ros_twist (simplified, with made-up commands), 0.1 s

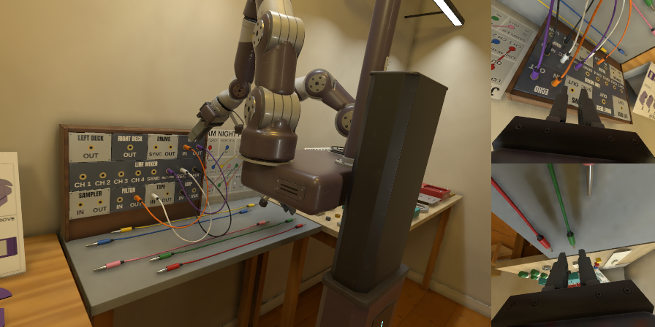R 286 -238 58, 0 -64 -76, 100 0 0, 22. L 414 162 335, 59 25 -77, -41 91 -1, 22. Base. Camera -372 647 456, 72 -66 -21, -65 -75 12

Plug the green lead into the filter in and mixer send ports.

right_twist: {linear: {x: -0.002, y: -0.004, z: -0.032}, angular: {x: 0.00, y: 0.00, z: 0.00}}
right_gripper: {position: 0.022}
left_twist: {linear: {x: 0.002, y: 0.003, z: -0.003}, angular: {x: 0.00, y: 0.00, z: 0.00}}
left_gripper: {position: 0.022}
cmd_vel: {linear: {x: 0.000, y: 0.000}, angular: {z: 0.00}}
